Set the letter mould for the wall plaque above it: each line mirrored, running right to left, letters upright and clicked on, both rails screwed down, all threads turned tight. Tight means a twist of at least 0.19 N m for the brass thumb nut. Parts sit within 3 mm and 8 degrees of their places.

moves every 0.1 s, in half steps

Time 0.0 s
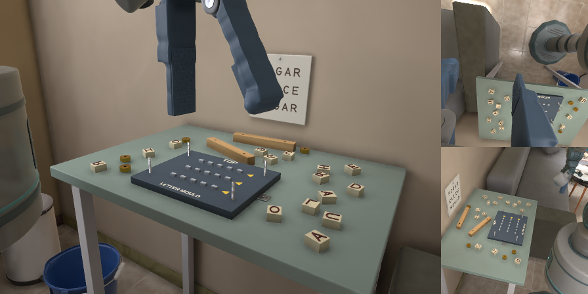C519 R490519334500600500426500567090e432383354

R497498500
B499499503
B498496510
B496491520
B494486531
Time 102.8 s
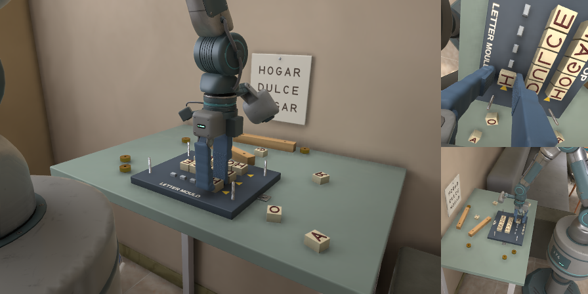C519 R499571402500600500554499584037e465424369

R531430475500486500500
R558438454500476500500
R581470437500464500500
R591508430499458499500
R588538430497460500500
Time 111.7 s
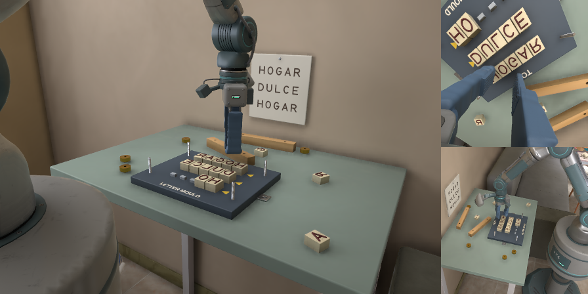C519 R507563434500600499485501599037e465430381

R561498605503414500500
R561498605503416500500
R558506600503422500500
R550520588501434499500
R537528567501452499500
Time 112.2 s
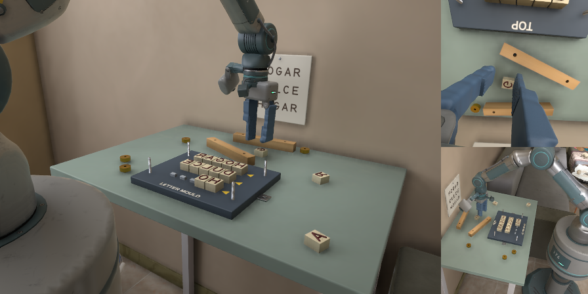C519 R522566459500600499427500568037e474447395

R522526540501472499500
R510514516501488499500
R501504501
hold
hold
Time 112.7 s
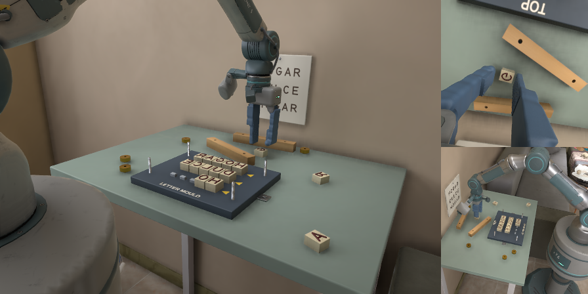C519 R524569463500600499421501561037e476453399

R499508499
R499518499
R499526499
R499526499
R499524496
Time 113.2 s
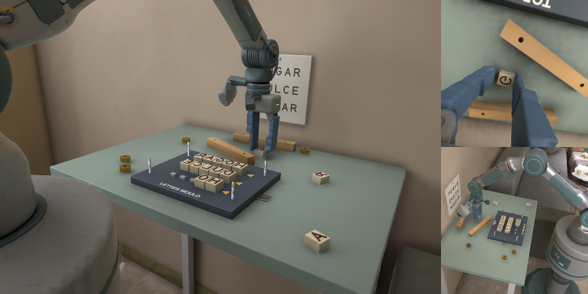C519 R524575463500600499421501562037e477456400

R499520496
R500510497
R500502497
R500498497
R500498497501500501479
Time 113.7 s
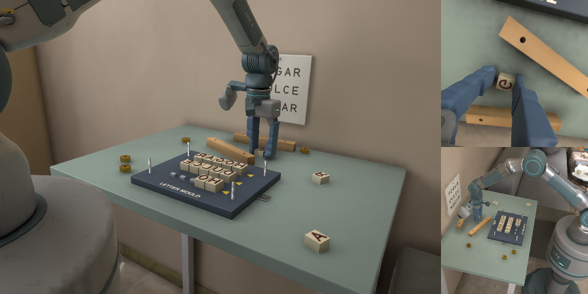C519 R524578463500600500421500562037e478457401

hold
hold
hold
hold
hold
R492482491501504499500
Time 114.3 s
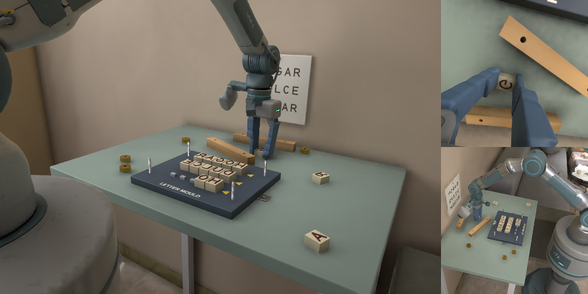C519 R524578463500600500421500562028e478458401

R483464480501512499500
R467436454500530500500
R450424429499550501500
R435438407499572501500
R423468396497584500500
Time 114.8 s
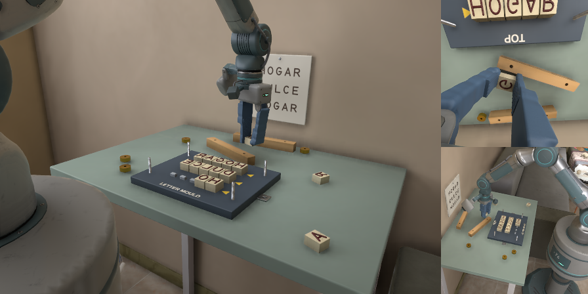C519 R515565450500600501446499584028e470440391

R422490392497590500500
R422496392499590501500
R421498390499590501500
R422500392499588501500
R428506400497580500500
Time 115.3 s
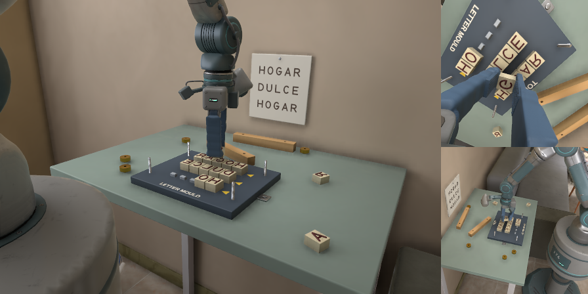C519 R496564423501600501521499598028e460425376

R437512413499566501500
R455512440499544501500
R475508466499524501500
R490502487
R497500494
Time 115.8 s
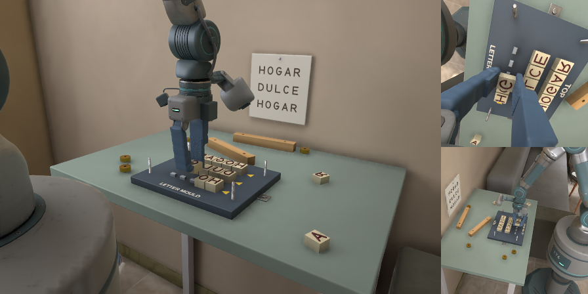C519 R486567410500600500554500584028e456421371

hold
hold
R499508499501500499500
R496518499
R496522499501500499500
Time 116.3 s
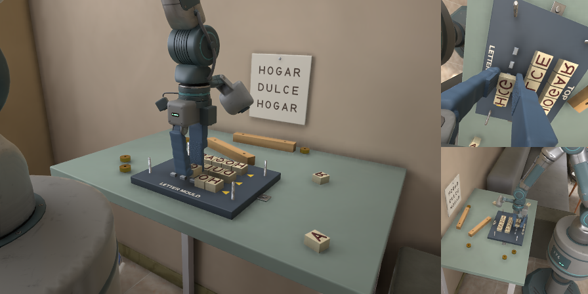C519 R486569410500600500554500584028e457422373

R499518499
R499516499
R499516499
R499520499
R499522496
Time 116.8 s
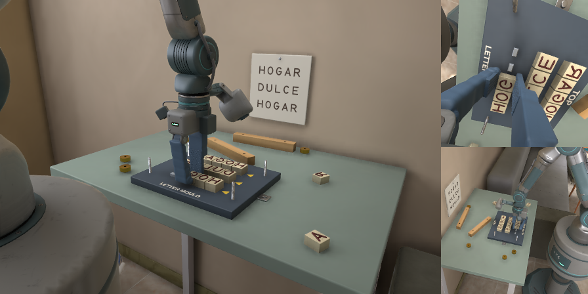C519 R486573410501600501554499584028e459424376

R499520496
R499518496
R499506496
R499496496
R499494496
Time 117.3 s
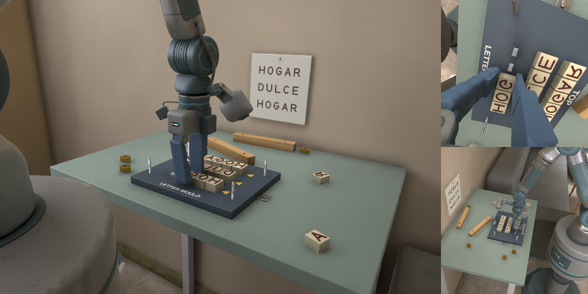C519 R486573410501600501554499584028e459424375

hold
R499494496499500499500
hold
hold
hold
R499498499500500500500
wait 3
R499498499500500500510
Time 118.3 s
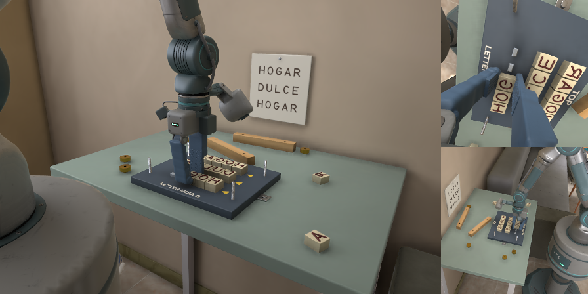C519 R486573410501600501554499584028e459424375

R499498499500500500509
hold
hold
R499490496
R500476497
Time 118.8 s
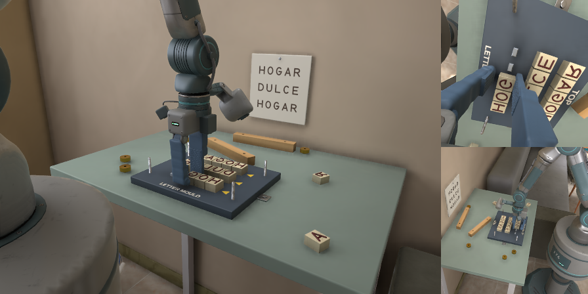C519 R486573410501600501554499584037e459424375

R500454497
R500432497
R506430492499496499500
R520454478499486499500
R540480458500472500500
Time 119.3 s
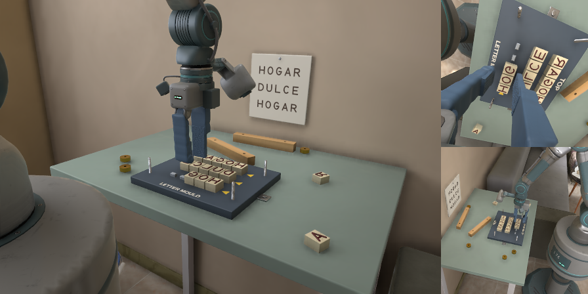C519 R489560407501600500548499588037e453418366

R564496434500456500500
R580498416500446500500
R587498409499440499500
R589498408499438499500
R590498406499436499500
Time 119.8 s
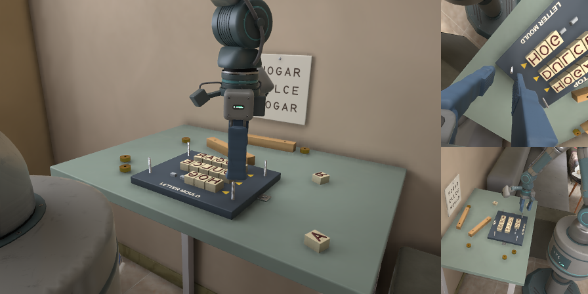C519 R509560387500600501501499600037e462418357

R592500405497434500500
R592502405499434499500
R587514409499436499500
R579534417497440497500
R563546433497450497500
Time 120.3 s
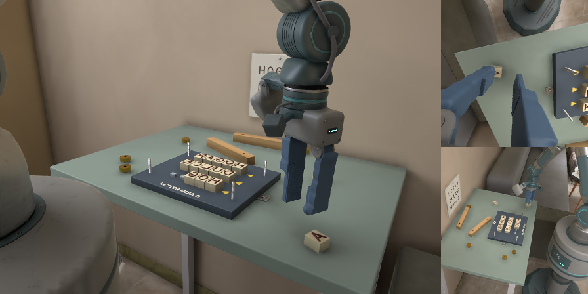C519 R531564366500600501448499586037e476422348

R541540457499468499500
R520524478499484499500
R506510492
hold
hold
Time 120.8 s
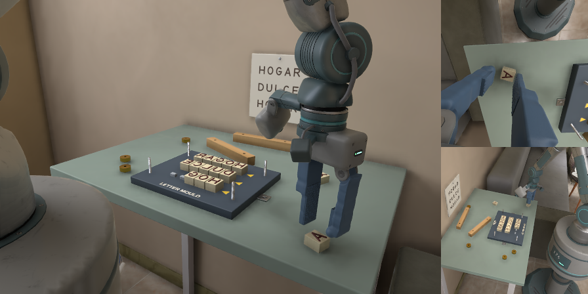C519 R535569361500600500439500580037e483427347

R496508499
R493518499
R493528499
R496530499
R497526497
